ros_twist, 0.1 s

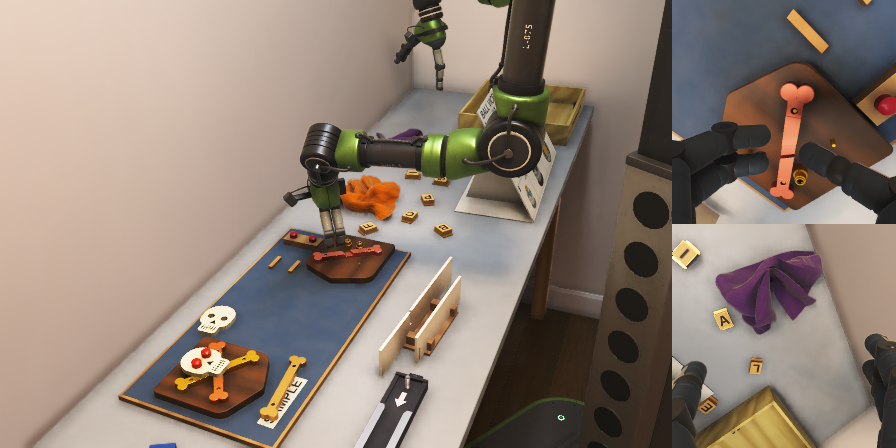R 736 -134 239, 31 4 -95, 94 12 31, 126, tips 0 -75 146, 12 74 147, -12 74 147. L 396 394 68, -14 -2 -99, 90 -41 -12, 21, tips 0 20 129, 12 -18 131, -12 -18 130. Base. Camera -636 1065 815, 72 -48 -50, -57 -82 -4

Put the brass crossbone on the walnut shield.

right_twist: {linear: {x: 0.000, y: 0.000, z: 0.000}, angular: {x: 0.00, y: 0.00, z: 0.00}}
right_gripper: {position: 0.126}
right_thumb: {thumb_x: 0.000, thumb_y: 0.000, thumb_z: 0.000}
right_index: {index_x: 0.000, index_y: 0.000, index_z: 0.000}
right_middle: {middle_x: 0.000, middle_y: 0.000, middle_z: 0.000}
left_twist: {linear: {x: 0.005, y: 0.003, z: 0.007}, angular: {x: 0.00, y: 0.00, z: 0.00}}
left_gripper: {position: 0.022}
left_thumb: {thumb_x: 0.000, thumb_y: 0.000, thumb_z: 0.000}
left_index: {index_x: 0.000, index_y: 0.000, index_z: 0.000}
left_middle: {middle_x: 0.000, middle_y: 0.000, middle_z: 0.000}
cmd_vel: {linear: {x: 0.000, y: 0.000}, angular: {z: 0.00}}
